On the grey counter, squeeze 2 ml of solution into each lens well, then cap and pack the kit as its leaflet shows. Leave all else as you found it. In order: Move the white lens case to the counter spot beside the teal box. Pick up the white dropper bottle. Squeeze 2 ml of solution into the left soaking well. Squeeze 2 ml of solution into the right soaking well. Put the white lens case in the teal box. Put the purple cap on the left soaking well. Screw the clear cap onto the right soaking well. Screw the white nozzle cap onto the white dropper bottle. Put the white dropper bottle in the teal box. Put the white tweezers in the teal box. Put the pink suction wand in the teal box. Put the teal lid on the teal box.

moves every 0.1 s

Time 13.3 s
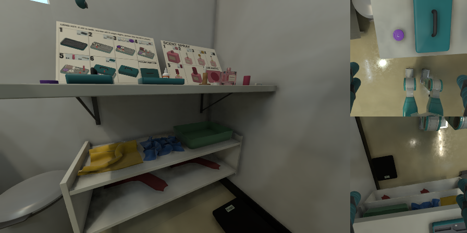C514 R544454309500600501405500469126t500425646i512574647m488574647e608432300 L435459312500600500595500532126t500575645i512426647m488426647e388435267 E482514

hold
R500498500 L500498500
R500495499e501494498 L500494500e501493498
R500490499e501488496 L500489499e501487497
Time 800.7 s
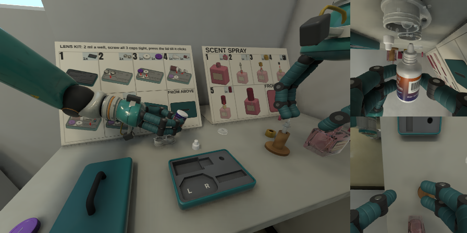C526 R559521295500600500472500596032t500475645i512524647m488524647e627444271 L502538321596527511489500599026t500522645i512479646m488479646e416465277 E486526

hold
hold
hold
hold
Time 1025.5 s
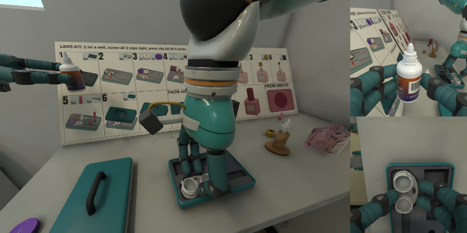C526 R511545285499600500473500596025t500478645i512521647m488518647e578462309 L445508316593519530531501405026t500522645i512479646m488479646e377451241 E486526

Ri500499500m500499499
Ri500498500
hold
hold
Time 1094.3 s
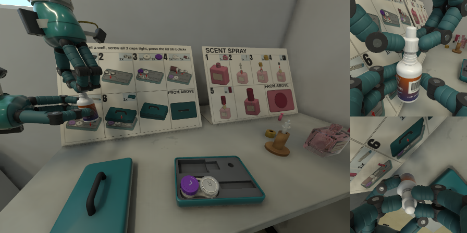C526 R450515316504600495586494450010t500484630i512511631m488512631e520464300 L447527315582519555556500417026t500522645i512479646m488479646e373464236 E486526

R500503500
R500503500
R500503499
R500504500
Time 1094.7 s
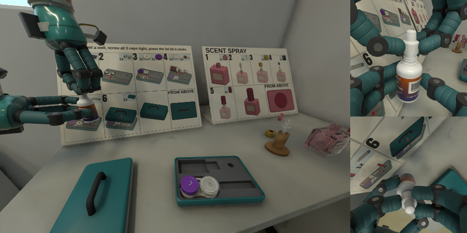C526 R450516315504600495586494450010t500484630i512511631m488512630e520465300 L447527315582519555556500417026t500522645i512479646m488479646e373464236 E486526

R500500500 L500500500
hold
hold
hold
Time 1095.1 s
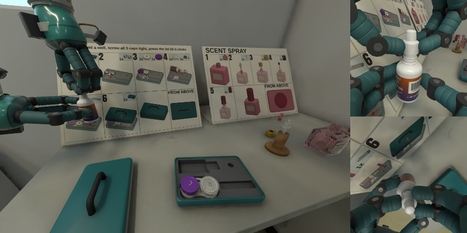C526 R450516315504600495586494450010t500484630i512511631m488512630e520465300 L447527315582519555556500417026t500522645i512479646m488479646e373465236 E486526

hold
hold
hold
R500500500502500501500t500508496i500493496m500491494 Lt500482493i500514496m500515495
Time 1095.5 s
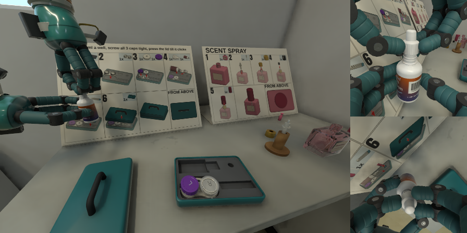C526 R450516315503600495586495450010t500484630i512511631m488512630e520465300 L447527315582519555556500417026t500522645i512479646m488479646e373465236 E486526

R500500500504500503500t500511494i500491494m500489492 Lt500480492i500516495m500516494
R500500500504500503500t500512494 Lt500479492m500517494
Ri500490494m500488493
hold
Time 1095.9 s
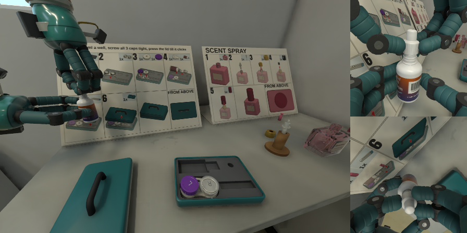C526 R450516316500600500586499450010t500485630i512511630m488512630e522465301 L447527315582519555556500417025t500521645i512479646m488479646e373465236 E486526

hold
R500501500500510500500
R500501500500527500500t500510495i500491495m500489493
R500502500500540500500m500489494
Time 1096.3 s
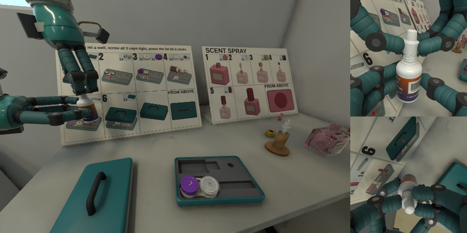C526 R450516316500600499571499429010t500485630i512511630m488512630e522465301 L447527315582519555556500417025t500521645i512479646m488479646e373465236 E486526

R500502500500544500500t500509496i500492496m500490494
R500501500500544500500
R499500500501544500500
R499501500501544500500
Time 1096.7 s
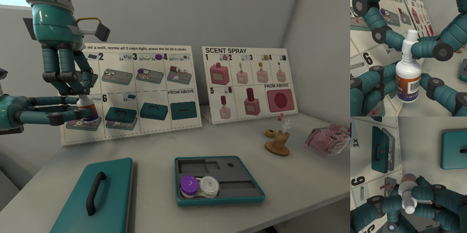C526 R450516316500600499513499401010t500485630i512511631m488512630e522467301 L447527315582519555556500417025t500521645i512479647m488479646e373465236 E486526

R500501500501545500500
R500501500500544500500
R499500500500544500500
R500501500500544500500
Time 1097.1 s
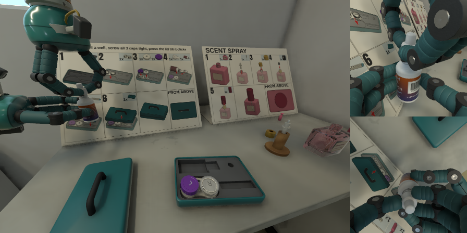C526 R450517316500600499450500413010t500485630i512511631m488512630e522468301 L447527315582519555556500417025t500521645i512479647m488479646e373465236 E486526

R500502500501545500500
R500502500501545500500
R500502500500544500500
R500502500500544500500
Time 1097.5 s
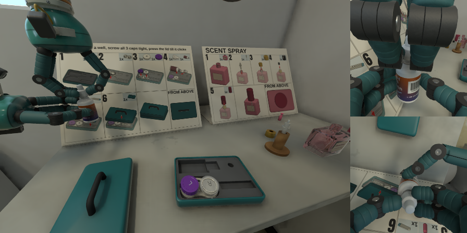C526 R450518316501600499408500462010t500485630i512511631m488512630e521470300 L447527315582519555556500417025t500521645i512479647m488479646e373465236 E486526

R500502500500544500500
R500501500501545500500
R500502501501544500500
R500502500500544500500
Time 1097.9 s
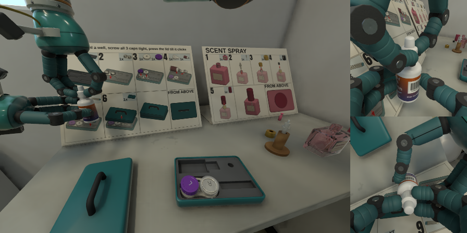C526 R450518316500600499404501526010t500484630i512511631m488512630e521472300 L447527315582519555556500417025t500521645i512479647m488479646e373465236 E486526

R500502501500545500500
R500502501501544500500
R501502500501544500500
R501502500500545500500 Lt500481492i500517494
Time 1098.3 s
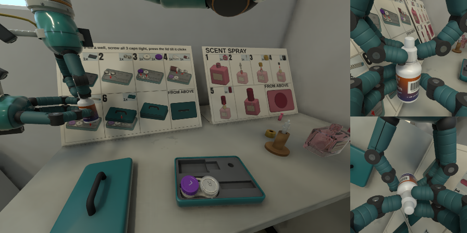C526 R450518316500600500433500574010t500484630i512511630m488512630e521475300 L447527315582519555556500417025t500521645i512479647m488479646e373465236 E486526

R500502500500545500500
R500502500500545500500
R500502500500544500500
R500502500500544500500
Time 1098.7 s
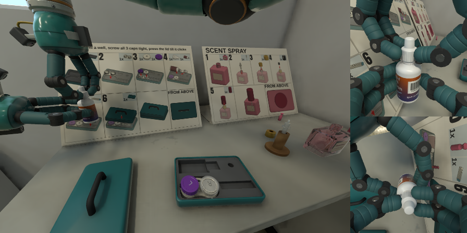C526 R450519316500600499501501600010t500484630i512511631m488512630e520477299 L447527315582519555556500417025t500521645i512479647m488479646e373465236 E486526

R500502500500544500500
R501502500500544500500
R500502499500545499500
R500502499500544499500
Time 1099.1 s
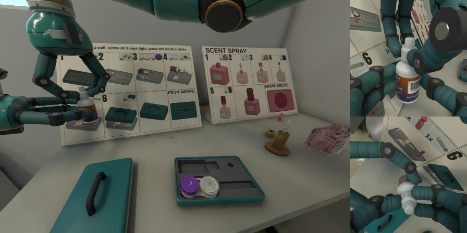C526 R450519316501600499562500578010t500485630i512511630m488512630e519480298 L447527315582519555556500417025t500521645i512479647m488479646e373465236 E486526

R500502499501544500500
R500502499501544500500
R500502499500543500500t500508496i500493496m500491495
R499502499500528500500
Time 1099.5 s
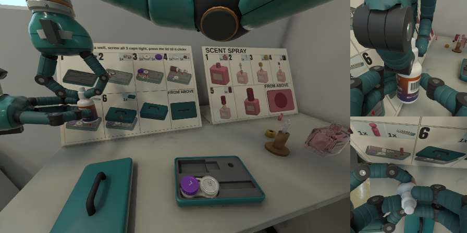C526 R450519316501600499596499528010t500484630i512511630m488512630e518483296 L447527315582519555556500417025t500521645i512479647m488479646e373465236 E486526

hold
hold
hold
R500502500500500501500t500505498i500496498m500495498
